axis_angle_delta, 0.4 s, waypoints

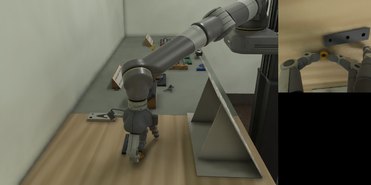R 523 606 12, 0 0 -100, -17 -98 0, 22, tips 0 -26 158, 30 119 161, 0 19 160, -30 119 162. Base. Camera 411 1360 552, 13 -91 -38, -99 -13 -3

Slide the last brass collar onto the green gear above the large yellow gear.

position: -0.1 -2.8 4.5; rotation: 0.10 -0.04 -0.99 1.4; gripper: 0.7; thumb: 0.0 0.7 -0.3; index: 0.0 -1.4 0.9; middle: 0.0 -1.0 -0.4; ring: 0.0 -0.8 0.6
base: 0.0 0.0 0.0
